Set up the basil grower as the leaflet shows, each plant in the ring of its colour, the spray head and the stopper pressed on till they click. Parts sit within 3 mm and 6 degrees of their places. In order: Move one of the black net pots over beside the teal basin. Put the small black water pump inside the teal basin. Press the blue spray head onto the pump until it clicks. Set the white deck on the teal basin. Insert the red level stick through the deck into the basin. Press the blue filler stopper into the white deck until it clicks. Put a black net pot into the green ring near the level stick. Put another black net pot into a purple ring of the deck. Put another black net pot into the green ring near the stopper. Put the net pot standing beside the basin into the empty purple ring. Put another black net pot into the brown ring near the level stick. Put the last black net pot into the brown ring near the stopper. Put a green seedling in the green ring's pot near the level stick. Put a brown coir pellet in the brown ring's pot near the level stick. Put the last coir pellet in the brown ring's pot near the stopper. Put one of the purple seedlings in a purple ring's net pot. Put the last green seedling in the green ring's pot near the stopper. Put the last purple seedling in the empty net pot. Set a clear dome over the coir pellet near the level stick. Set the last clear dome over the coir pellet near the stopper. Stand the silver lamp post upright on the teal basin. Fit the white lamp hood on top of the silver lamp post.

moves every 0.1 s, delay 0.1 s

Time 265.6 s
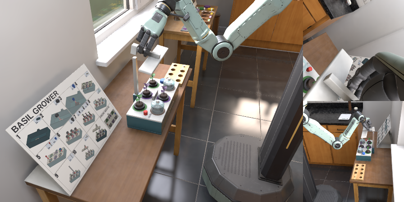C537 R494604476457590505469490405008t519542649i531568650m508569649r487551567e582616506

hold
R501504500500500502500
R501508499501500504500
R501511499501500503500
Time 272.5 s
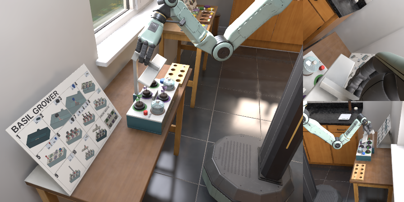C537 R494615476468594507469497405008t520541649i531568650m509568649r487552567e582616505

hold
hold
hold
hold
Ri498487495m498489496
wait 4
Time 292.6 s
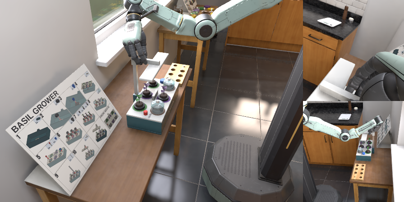C537 R492615476528595485469495405007t519542648i530568650m507568649r487545571e562593512

hold
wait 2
Rt502520493i498490496m500491496
Rt500501500i500499500m500499500
Rt500499500i500501500m500501500
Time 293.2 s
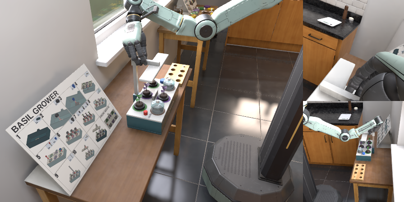C537 R492616476528595485469495405008t519541649i530569650m507568649r487545571e562593512

hold
Rt500500499i500501499m500501499
R500500501i500501500m500501500
Rt500497500i500505500m500505500
Rt500493500i500509500m500509500r500501504
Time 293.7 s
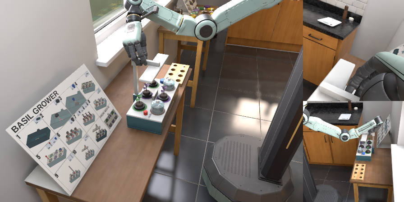C537 R492616476528595485469495405013t519539648i530571650m507570649r487545571e562593512

Rt500490500i500511500m501511500r500501505
Rt500493500r500502507
Rm501504501r500502505
hold
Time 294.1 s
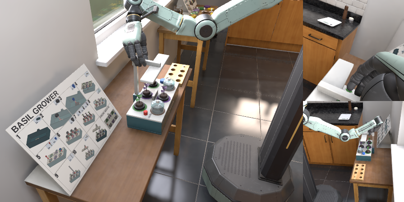C537 R492616477528595485469495405030t519531648i530581650m508580649r487546575e562593512

R500496500499500501500r500501502
R501488500498500504500
R504479502496500507500
R509473505493500511500
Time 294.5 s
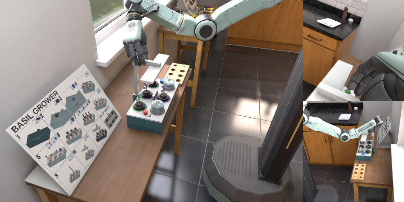C537 R492615476527595484469493405034t519529649i530583650m508582650r487548579e562594512

R516474509491500514500
R524481512491499514500
R529487515491499514500
R532489516490500515500
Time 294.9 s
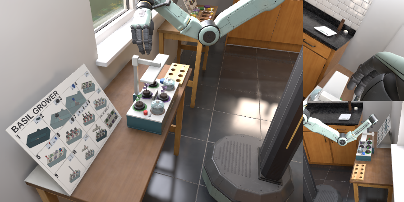C537 R498603480506596473472476407034t519529649i530583650m508582650r487548580e570603517

R534489516489500515500
R534489516490499514500
R530491515491499512500
R522493511493499510500
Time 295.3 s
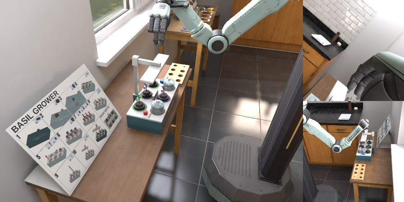C537 R512597486483590459481456412034t519529649i530583650m508582650r487548580e584616523

R514496507495499506500
R506499503
hold
hold
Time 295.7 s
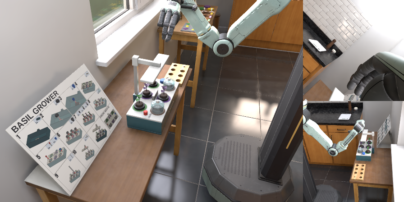C537 R518595489474584453486448416034t519529649i530583650m508582650r487548580e592621525

hold
hold
hold
hold
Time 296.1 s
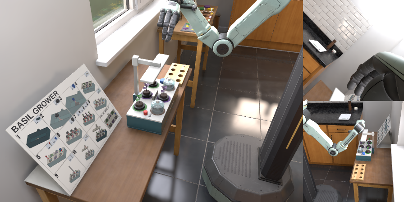C537 R518595489474584452486448416034t519529649i530583650m508582650r487548580e592621525

hold
hold
hold
hold
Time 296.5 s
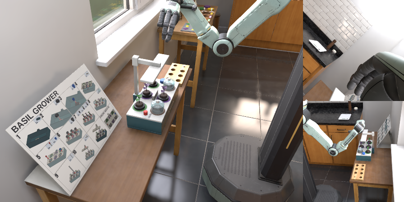C537 R518595489475584452486448416034t519529649i530583650m508582650r487548580e592621525

hold
hold
hold
hold
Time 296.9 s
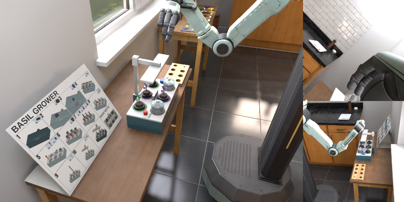C537 R518595489475584452486448416034t519529649i530583650m508582650r487548580e591621525

done
